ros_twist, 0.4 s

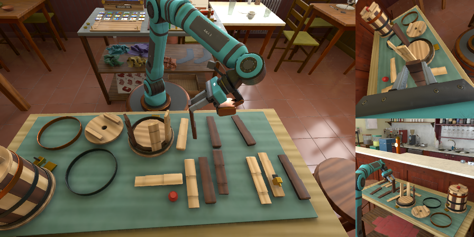R 561 411 218, 31 -70 -65, -95 -25 -19, 36. Base. Camera 1002 485 661, -62 -18 -76, -32 95 3

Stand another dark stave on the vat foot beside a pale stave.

twist: {linear: {x: 0.009, y: -0.075, z: 0.015}, angular: {x: -0.45, y: 0.14, z: 0.31}}
gripper: {position: 0.026}
cmd_vel: {linear: {x: 0.000, y: 0.000}, angular: {z: 0.000}}
